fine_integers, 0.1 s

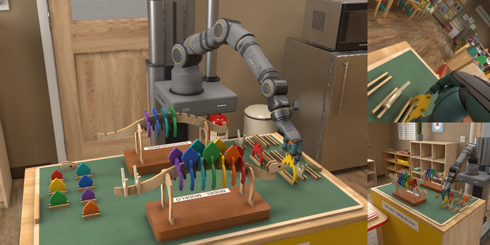R 669 126 86, 0 0 -100, 100 -1 0, 27, tips 13 12 105, 13 67 106, 5 36 61. Base. Camera 1583 -530 653, -87 30 -39, 32 95 0
66874,12591,8639,-22341,-22043,-6,2741,1272,1166,10477,1276,6695,10558,542,3639,6102,0,0,0

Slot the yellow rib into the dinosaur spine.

66635,12221,10579,-22342,-22044,-9,1241,1272,1866,10377,1339,6170,10470,542,3639,5802,1,11,-2
